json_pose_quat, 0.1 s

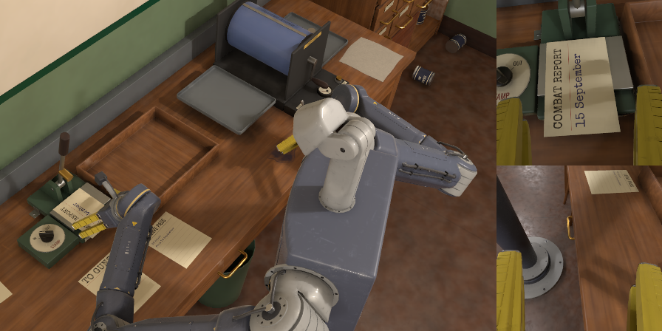R 145 -454 120, 40 68 -61, 86 -50 0, 110. L 621 -148 68, 65 -23 -72, -34 -94 0, 110. Camera 35 811 1537, 13 -65 -75, -96 -28 8
{"right": {"position": [0.145, -0.454, 0.120], "rotation": [0.219, -0.780, -0.447, -0.380], "gripper": 0.110}, "left": {"position": [0.621, -0.148, 0.068], "rotation": [0.065, 0.915, -0.158, 0.366], "gripper": 0.110}}

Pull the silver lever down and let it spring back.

{"left": {"position": [0.621, -0.149, 0.108], "rotation": [0.061, 0.915, -0.160, 0.366], "gripper": 0.096}}
